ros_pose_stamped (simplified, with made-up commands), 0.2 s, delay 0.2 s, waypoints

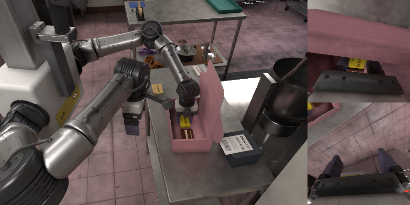R 413 -153 274, 0 0 -100, 0 -100 0, 94. L 579 100 21, 0 -3 -100, 98 18 -1, 45. Base. Camera 530 -600 778, -10 72 -69, 99 14 0
right_pose: {position: {x: 0.4131, y: -0.1534, z: 0.2742}, orientation: {x: -1.000, y: -0.001, z: -0.002, w: 0.001}}
right_gripper: {position: 0.0940}
left_pose: {position: {x: 0.5794, y: 0.0998, z: 0.0215}, orientation: {x: 0.639, y: 0.769, z: -0.013, w: 0.011}}
left_gripper: {position: 0.0446}
base: {forward: 0.0000, left: 0.0000, turn_left: 0.000}

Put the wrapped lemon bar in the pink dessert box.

right_pose: {position: {x: 0.4129, y: -0.1532, z: 0.2738}, orientation: {x: -1.000, y: -0.001, z: -0.002, w: 0.001}}
left_pose: {position: {x: 0.5796, y: 0.0999, z: 0.0172}, orientation: {x: 0.639, y: 0.769, z: -0.013, w: 0.012}}
left_gripper: {position: 0.0566}
base: {forward: 0.0003, left: -0.0003, turn_left: 0.001}
